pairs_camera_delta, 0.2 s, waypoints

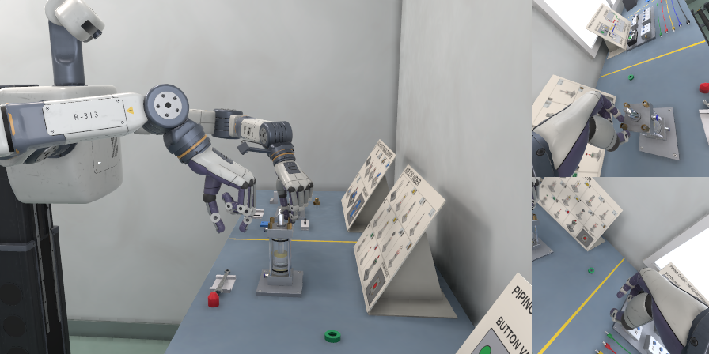R -57 81 818, 1 98 21, 100 -2 8, 12, tips 15 28 124, 16 66 126, 7 44 74, -10 40 66, -22 39 60. L 60 99 1212, 1 98 20, -44 -18 88, 8, tips 15 -31 124, 16 -63 125, 7 -45 69, -10 -40 61, -22 -40 55. Base. Camera 517, -1 -98 -20

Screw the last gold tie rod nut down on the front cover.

R: position x=+0 y=+0 z=+0 grip=+1 thumb thumb_x=+0 thumb_y=+0 thumb_z=+0 index index_x=+0 index_y=+0 index_z=+0 middle middle_x=+0 middle_y=-1 middle_z=+0 ring ring_x=+0 ring_y=+0 ring_z=+0 little little_x=+0 little_y=+0 little_z=+0 | L: position x=+1 y=+0 z=-1 rotation rx=-0.4 ry=-23.3 rz=-4.7 grip=-1 thumb thumb_x=+0 thumb_y=+0 thumb_z=+0 index index_x=+0 index_y=+0 index_z=+0 middle middle_x=+0 middle_y=+2 middle_z=+4 ring ring_x=+0 ring_y=-1 ring_z=+1 little little_x=+1 little_y=+2 little_z=+3 | base forward=+0 left=+0 turn_left=+0.0
